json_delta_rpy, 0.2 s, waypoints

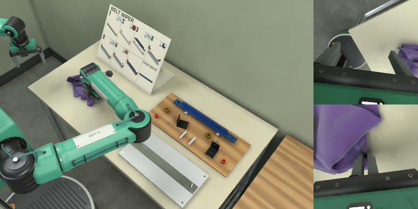R 530 9 10, 1 11 -99, -2 -99 -11, 8. L 418 322 144, 0 1 -100, 82 -57 0, 110. Base. Camera 63 -837 1131, 45 42 -79, 67 -74 -1

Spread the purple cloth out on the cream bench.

{"right": {"position": {"x": 0.5, "y": 10.9, "z": 54.4}, "rotation": {"roll": -0.9, "pitch": 0.5, "yaw": 0.1}, "grip": 0.05}, "left": {"position": {"x": 0.3, "y": -0.7, "z": 0.1}, "rotation": {"roll": 0.1, "pitch": 0.0, "yaw": 0.0}}, "base": {"forward": 0.4, "left": 0.5, "turn_left": 0.0}}
